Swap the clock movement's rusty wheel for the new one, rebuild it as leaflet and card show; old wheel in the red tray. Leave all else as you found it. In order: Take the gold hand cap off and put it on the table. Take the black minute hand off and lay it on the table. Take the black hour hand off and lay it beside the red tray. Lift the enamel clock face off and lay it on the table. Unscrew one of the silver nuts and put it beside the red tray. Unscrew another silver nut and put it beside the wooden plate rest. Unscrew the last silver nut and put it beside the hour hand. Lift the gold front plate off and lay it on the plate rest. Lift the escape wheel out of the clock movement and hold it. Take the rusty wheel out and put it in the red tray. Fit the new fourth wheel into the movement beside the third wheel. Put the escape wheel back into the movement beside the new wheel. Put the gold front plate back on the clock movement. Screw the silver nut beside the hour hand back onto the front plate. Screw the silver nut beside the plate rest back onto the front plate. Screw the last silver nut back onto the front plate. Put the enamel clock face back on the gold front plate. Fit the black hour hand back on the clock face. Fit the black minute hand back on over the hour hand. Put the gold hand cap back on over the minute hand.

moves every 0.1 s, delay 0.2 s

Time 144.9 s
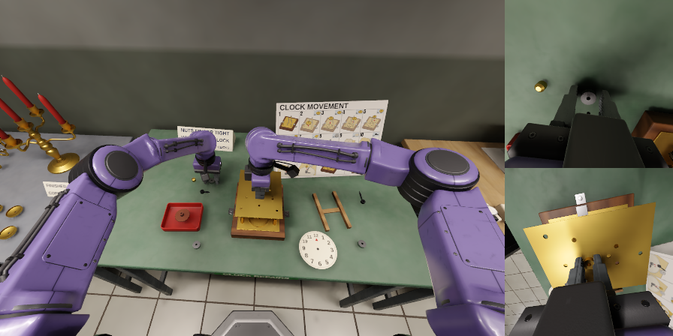C550 R507642342500600500506500600018e582575307 L459673377500600500600500494039e435575309 E500550

R500507500
R500506500
R500504499
R500501499
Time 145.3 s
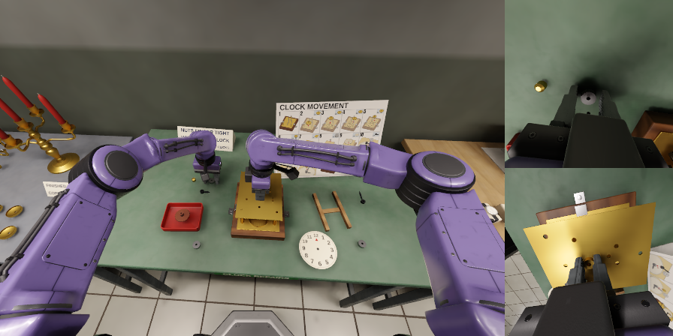C550 R507645342500600500507500600018e582577307 L459673377500600500600500494039e435575309 E500550

hold
hold
hold
hold
hold
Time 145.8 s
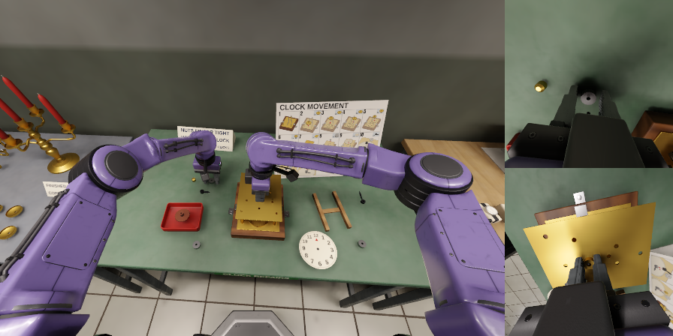C550 R507646342500600500507500600018e582577307 L459673377500600500600500494039e435575309 E500550

R500497499
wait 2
R500502499
R500507499
R500513499
R500516499
R500515499
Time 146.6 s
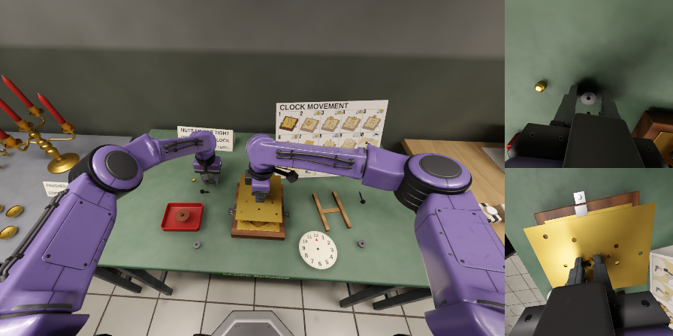C550 R507649342500600500506500600018e582578307 L459673377500600500600500494039e435575309 E500550

R500511499
hold
R500501500
hold
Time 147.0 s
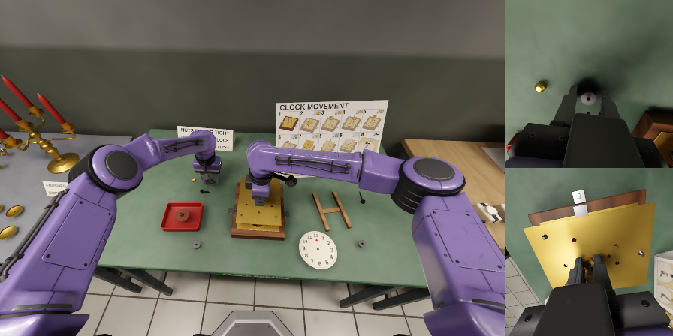C550 R507653342500600500506500600018e581580307 L459673377500600500600500494039e435575309 E500550

hold
hold
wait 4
R500500500500500500520 L500499499500500500462
hold
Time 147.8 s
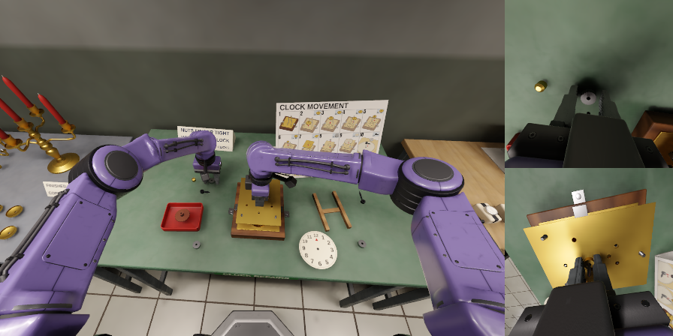C550 R507654342500600500507500600018e581580307 L459673377500600500600500494039e435575309 E500550

hold
L500500500
R500497499e502502499 L500497500500499500500
R500490499 L500491500
